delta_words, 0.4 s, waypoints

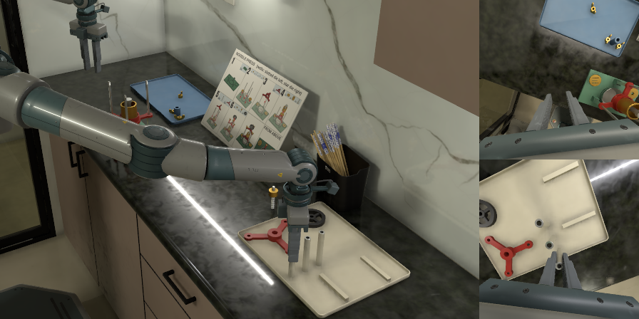R 148 1062 1286, 0 100 0, 1 0 -100, 14. L -511 943 2164, 0 100 1, 88 0 -48, 37. Base. Camera 1140, 1 52 85, 100 -1 0

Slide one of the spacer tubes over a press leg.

R left 20 up 50 away 24 close 14 L right 0 B500500500
